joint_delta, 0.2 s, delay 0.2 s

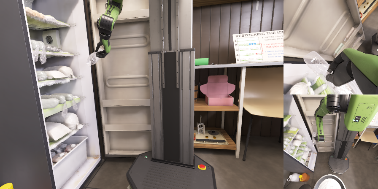R joints -55 36 120 -103 -89, -13 -456 988, -9 -94 -33, -67 31 -68, 0, tips 17 46 122, 21 60 125, 4 58 124, -13 60 120. Torso joints 913. Base. Camera 818 150 882, -92 -35 -19, -35 94 -5

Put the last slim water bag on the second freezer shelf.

R464559473452353500t500515493i499489496m501497499 B500500500
